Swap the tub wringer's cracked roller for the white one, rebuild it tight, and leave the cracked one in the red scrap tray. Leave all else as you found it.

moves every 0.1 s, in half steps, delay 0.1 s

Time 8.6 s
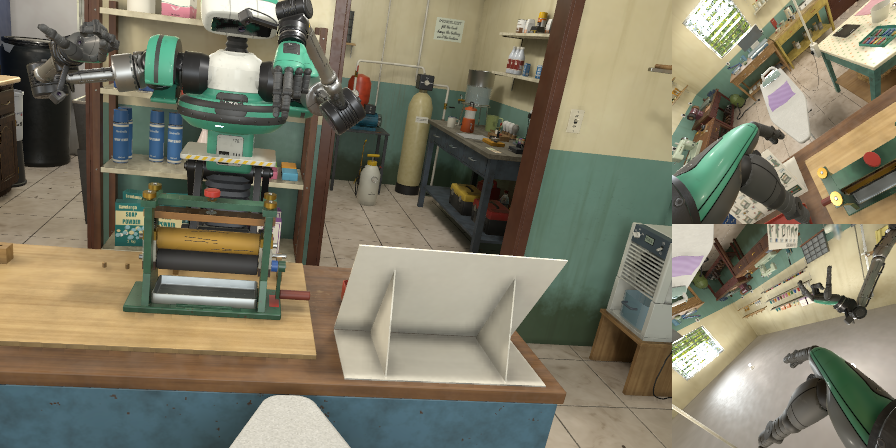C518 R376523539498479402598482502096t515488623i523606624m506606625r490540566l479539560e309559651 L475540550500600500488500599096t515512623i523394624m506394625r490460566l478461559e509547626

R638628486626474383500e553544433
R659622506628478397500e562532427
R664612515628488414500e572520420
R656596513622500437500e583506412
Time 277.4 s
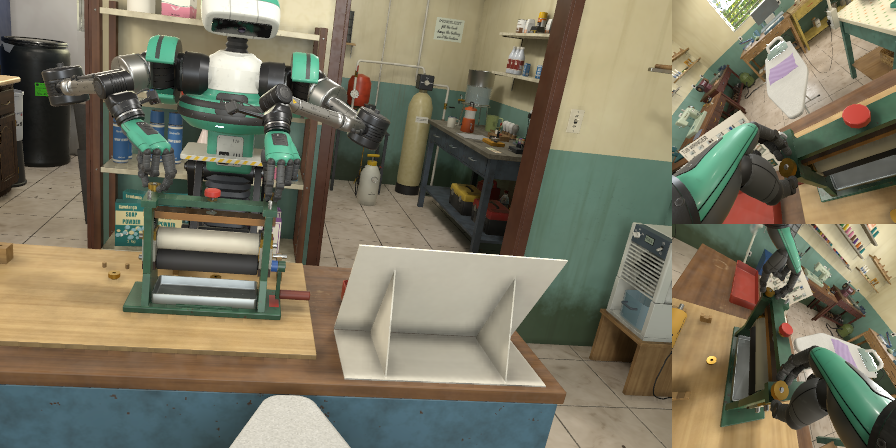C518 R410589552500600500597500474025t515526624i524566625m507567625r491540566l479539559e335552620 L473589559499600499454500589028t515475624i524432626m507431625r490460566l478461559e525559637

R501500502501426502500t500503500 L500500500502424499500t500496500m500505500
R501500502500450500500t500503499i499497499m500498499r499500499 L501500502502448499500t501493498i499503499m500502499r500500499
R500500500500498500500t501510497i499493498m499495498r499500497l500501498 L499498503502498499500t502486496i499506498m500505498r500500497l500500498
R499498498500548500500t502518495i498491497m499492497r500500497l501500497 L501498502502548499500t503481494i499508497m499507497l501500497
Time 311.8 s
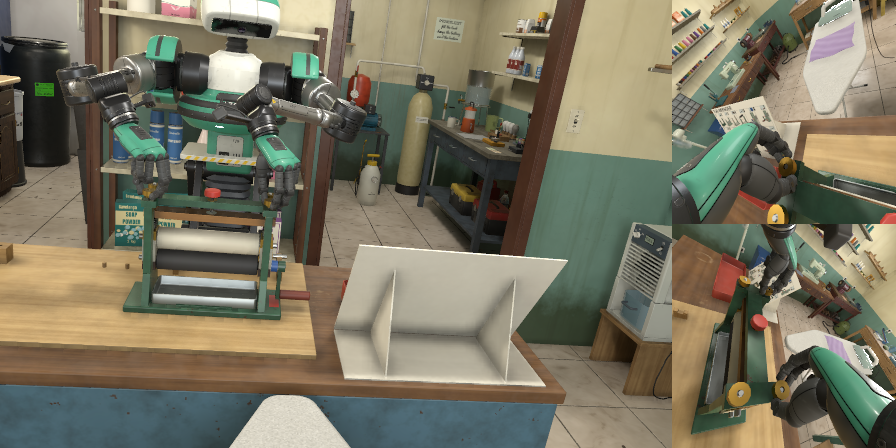C518 R412589537500600500595500469023t515527624i524566625m506565626r490540566l478539560e350550613 L476589544499600499420500560023t514473624i524435626m506435625r490460566l479461560e506553626

R503498501500494500500t501515495i499494498m500493497r500500497l501500497 L499500503503494498500t503483495i499507498m500506497r500500497
R502498499500542500500t501520494i499492498m500492497e458496514 L500500500502542499500t503482495i499507498m500507497r500500497l501500497e541496514
R502498499500578500500t501518494r500500497l501500497 L501498502502578499500i499508498r500500497
R503496501499596498500t501518494i499493498m500492497r500500497l501500497 L501498502503596501500t503482495i499509498m499508498r500500497l501499497
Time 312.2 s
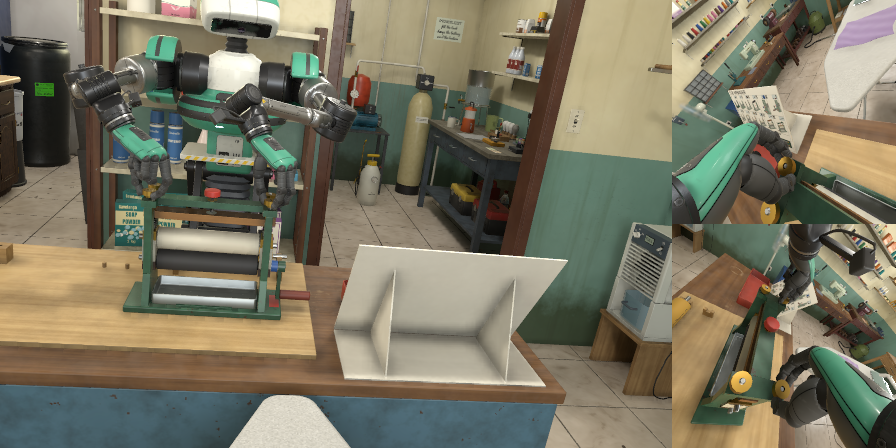C518 R412589537500600500594500466020t516529624i523565624m506564625r490540563l479539557e346549614 L475589544501600499422501562019t513471624i523436625m506437624r490460563l479461557e510553628

R503496501499604498500r500500497 L502500499503604501500r500500497
R503496501499604498500r500500497l500500498e478496510 L502500499501606502500t502485495m500507497r500500497l500500498
R503496498499608498500r500501497l500500498 L500500500500610500500t501487497i499507498m500505498r500499497l500500498
R503496498497614499500 L501500502501614502500t501490498i500505499m500503499l500500498
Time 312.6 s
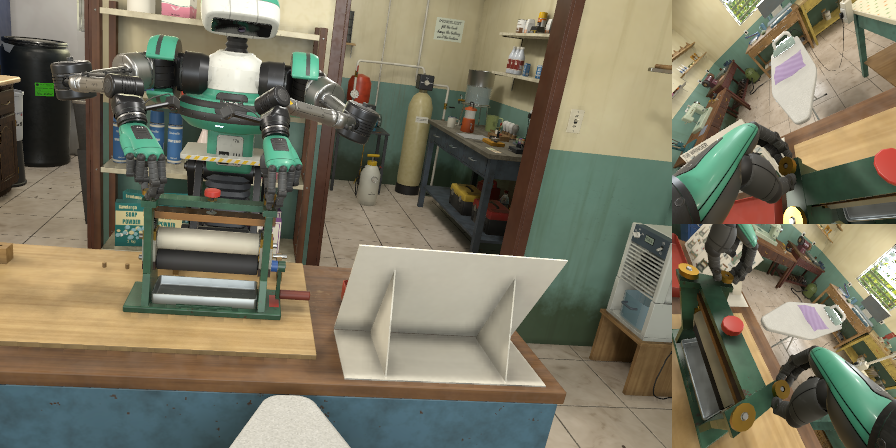C518 R412589537500600501542501409020t515529624i523564624m506564625r491540559l479539554e340548617 L476589544501600500490500599019t514471624i523436625m506437625r491460559l479460553e524555635

R503496498497616499500i499494499l500501498 L501500502501616502500t500493498i500504499m500502499r499499498l500499498
R502494496497612499500r499501498 L500500500499614503500t500495499i500503499m500502499r499499499
R502494496500606500500e580486472 L500500500499606503500t500498499i500503499m500501499r499499500l500499500
R501494497500596500500t504518495r499501499l500501499 L500500500499596503500r500499501l500500501
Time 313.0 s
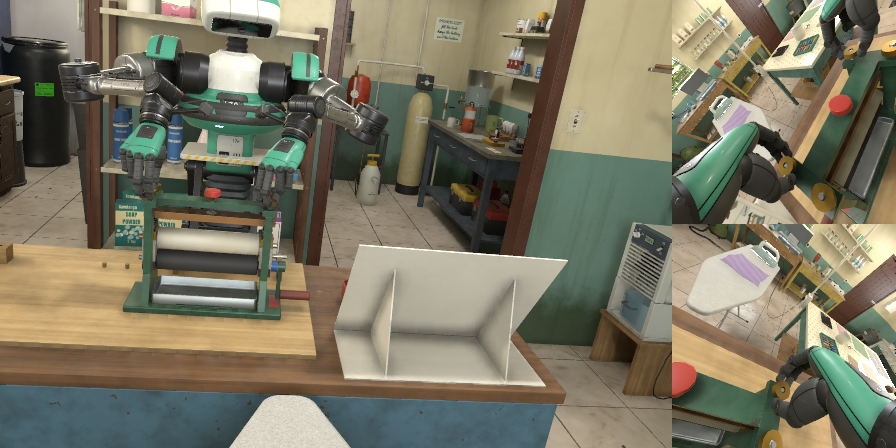C518 R413589537501600500476500403020t514529624i523563625m506564625r490541557l479540552e352547612 L476589544501600500554499584020t514471624i524435625m506436625r490458557l479459552e525556637

R499494498499584503500t502510497i500498499m500495498r500501500e583484480 L500498500498584501500t500499500i500502500m500501500r500500501
R499496498499574503500t501501500i500501500m500499500r500500501l500500501 L500498500500574500500t500499500i500501500m500501500r500500499l500500499
R500494500501548502500t500499500m500501500l500499501 L500498500500546500500t500501500i500499500m500499500l500500499
R500496500501498502500t501499500i500502500m500501500r500499500 L498500501500496500500i500499500m500498500r500500499
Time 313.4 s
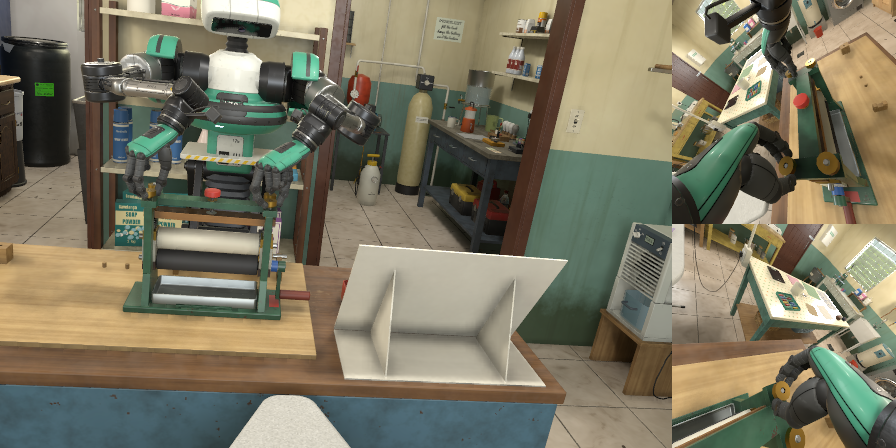C518 R413589537501600500427500432022t513527624i523564625m507565625r490541557l478540552e365545609 L476589544500600500591500541022t514472624i524434626m506435625r490458557l478459552e516554631

R498498501501448502500t501498500i500503500m500502499 L501500502500446500500t500502500i500498500m500497500e545510527
R498500504501414502500t500498499i500504500m500502499 L501498504500414500500t500502500i500497500m500497500
R498500504501398502500t500494500i500506501m500507500r500500502l501500502e406498522 L498498504500398500500t500506500i500494500m500494500r500501502l501501502
R497500502501390502500i500505501r500499506l501499504 L497498502500392500500t501506500r500501504l501501504e527510523
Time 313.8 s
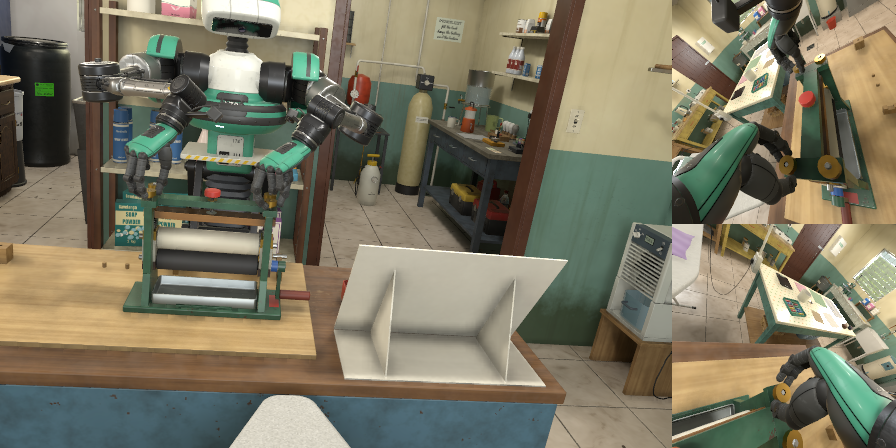C518 R413589537500600500467500405030t514524624i523569625m507569625r490541558l478540553e353545612 L476589544501600500561499579030t514475624i524430626m506431625r490459557l478460552e525555637

R496502501500388500500i500504501l500499503 L497500499499388503500i499497500m500496500l500501503
R497500499502388499500t501499500r500500503l500500502 L499500498498388501500r500501506l500501505
R499502498502390499500t501503500i500497500m500498500r500500504l500500504 L499500498500390500500t500497500i500504499m500502500r500500506l500500505
R499500498500392500500t501505500i500495499m500496500l501500504 L499498498500392500500t500495500i500505499m500505500
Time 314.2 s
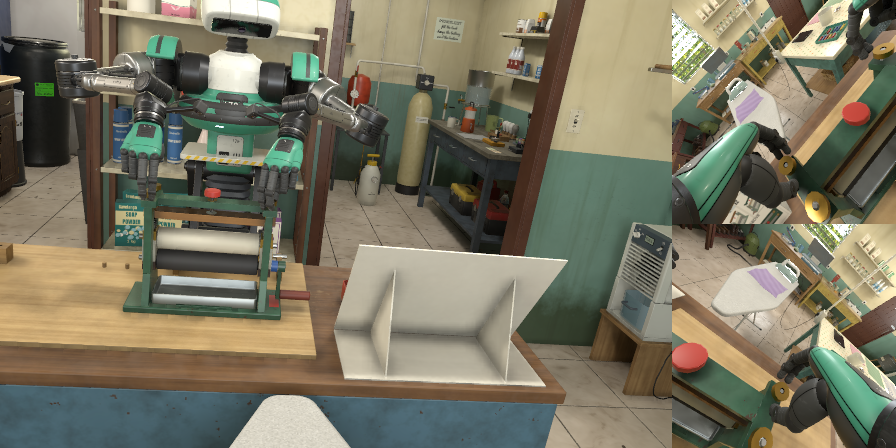C518 R413589537499600501542501409036t515521624i523571626m507572625r490540564l478539557e341547616 L476589544500600500490500599036t515479624i524428625m506428625r490460564l478461558e524556636

R499500498500394500500m500496500 L499498498500394500500i500505500r500500502
R500500500502400499500t500504500i500495500m500496500 L500500500502400499500t500496500i500504500m500505500l501500500
R500502500502410499500t500503500m500496500 L500500500502408499500t500497500i500504500m500504500
R500502500502420499500t500503500m500496500 L500500500503418498500t500497500
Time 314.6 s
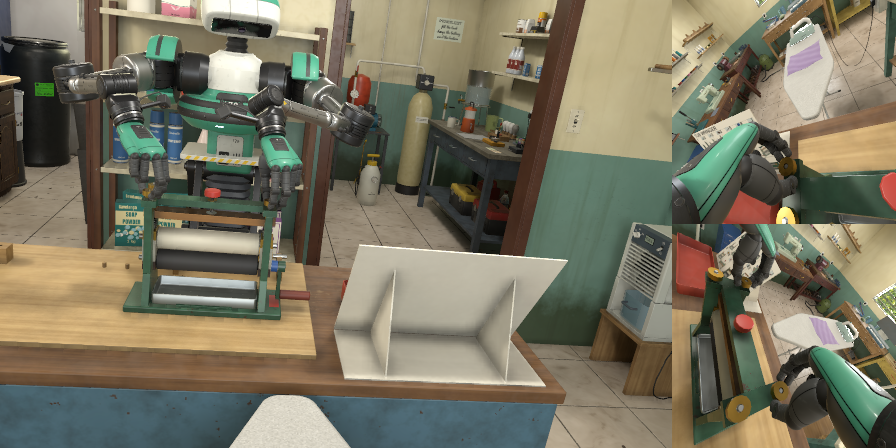C518 R413589537499600500586501450026t515525624i523566625m507567625r490540566l479539560e346550615 L476589544499600499435500576026t515474624i524434625m506433625r490460566l479461560e511556628

R500500500500428500500t500502500m500499500 L500498500502428499500i499500500m500500499r500500499e427482470
R501500502500464500500t500509498i500495499m499497499r500501498l500500498 L501500502502464499500t501491498i499502499m500502499r500500498l500500498
R501498502500514500500t501516495i499492497m499494497r500500497 L501500502502514499500t502485495i499506498m500506497r500500497
R499498503500560500500t501518495i499491497m500493497r500500497l501500497e440500521 L501500502502560499500t503482494i499508498m500508497r500500497l501500497
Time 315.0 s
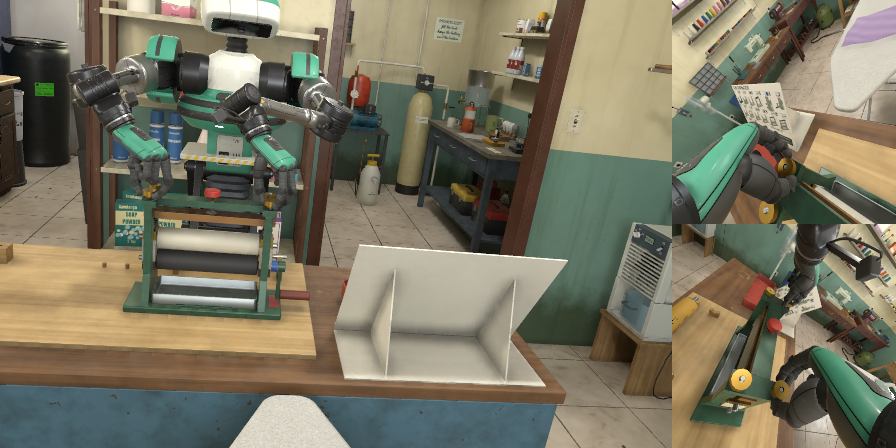C518 R413589536500600500599500483021t516528624i524565626m506564624r490540565l479539559e352550612 L476589544500600499412500547022t514472624i523436625m506435624r490460565l479461558e503554625

R501498502498588501500t502518495i499489497m500493498r500500497 L502498503500588500500t502482494i499508498m500509497r500500497
R501496502497600499500r500500497l501501497 L502498503500602500500t501483495r500500497l501500498
R503496501499602498500t504515495i498489497r500500497 L503498501500606500500t499483495r500500497l500500498
R503498501498604497500t504513496i498492497m500495498r500500497l500500498e489498505 L501498502500606500500r500500497l500500498e568502541
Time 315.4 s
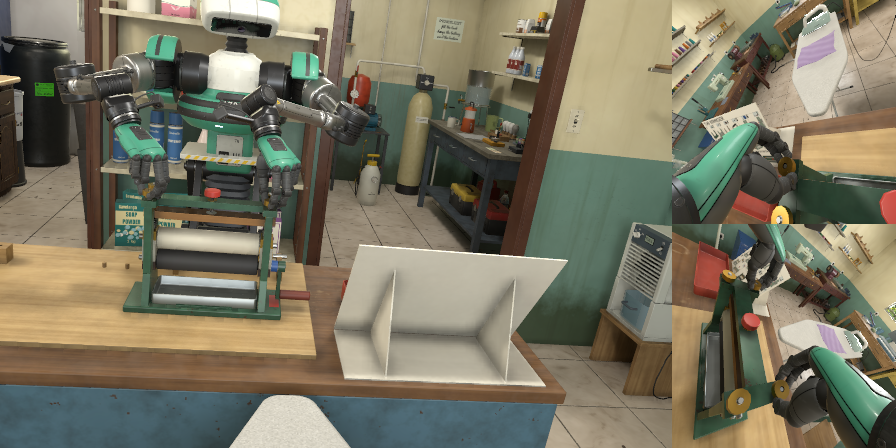C518 R412589537499600501566501425018t514530624i524564625m506562624r490540561l479540555e340548617 L475589544500600500461500592019t517471624i523437625m506436624r490460561l479461555e518556632

R503496501499610498500t504510498i498494498m500497499r500501497l500500498 L501498502500610500500r500500497l500500498
R503496501499616498500t504508499i499495499m500499500l500500498 L503498501500616500500
R504496499498616501500r500501498l500501498 L503498501499618503500t498485495i500507498m500507497r500499498l500499498
R504496499498614501500t504506498i499496499m500500499 L503498501499616503500t498486496
